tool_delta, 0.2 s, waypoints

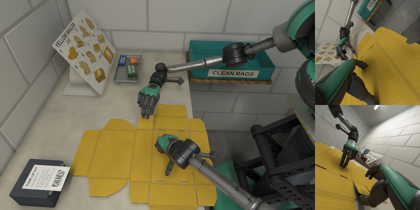R -28 632 598, -21 75 -62, -25 -66 -71, 56, tips 14 11 124, 24 82 125, 6 82 125, -10 40 66, -22 40 59. L 44 656 412, -24 97 2, 4 3 -100, 96, tips 14 13 123, 23 -105 124, 6 -104 126, -10 -41 66, -21 -39 59. Base. Camera 670, 1 69 72, 100 -2 0

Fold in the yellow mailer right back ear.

R498500501500500500498t502502501i500500500m500500500r500500499l500500499 L503502512499501500492t504494502i501502501m501499500r500500500l500500500 B500500500
